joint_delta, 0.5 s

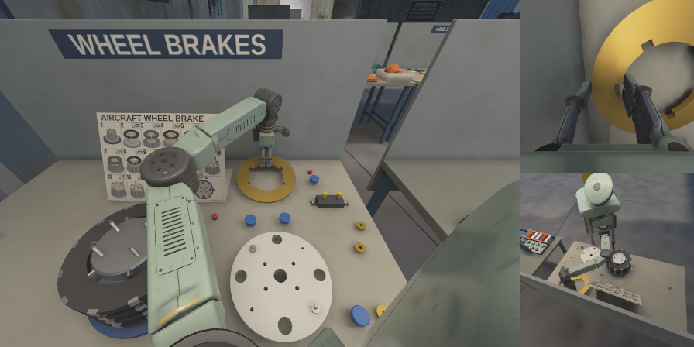R joints 5 100 85 70 90 90 48, 738 -423 62, 15 -10 -98, -83 53 -18, 51. Torso joints 617. Base. Head -34 40. Camera 227 -48 506, 63 -43 -64, -56 -83 0

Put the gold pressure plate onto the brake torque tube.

R358543439787610414334485 T501 B500500500 E500500
